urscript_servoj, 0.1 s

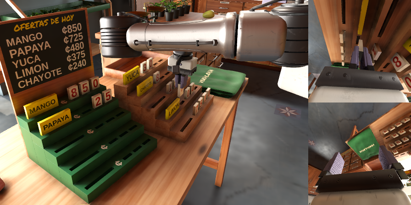R joints 121 63 -96 130 -65 98 -113, 359 -270 429, 0 0 -100, 0 100 0, 94. L joints 83 34 -101 111 79 -78 12, 455 110 153, 0 0 -100, 92 39 0, 9. Torso joints 467. Camera -179 747 573, 68 -54 -49, -62 -78 1
servoj([2.1201, 1.1021, -1.6807, 2.2627, -1.1361, 1.7052, -1.9653]) # right
rq_move(0) # right
servoj([1.4450, 0.5869, -1.7629, 1.9389, 1.3786, -1.3670, 0.2086]) # left
rq_move(231) # left
set_torso([0.467])

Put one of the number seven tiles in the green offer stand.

servoj([2.1202, 1.1019, -1.6806, 2.2635, -1.1356, 1.7052, -1.9645]) # right
servoj([1.5126, 0.6845, -1.7540, 1.9799, 1.4428, -1.3888, 0.1214]) # left
rq_move(255) # left
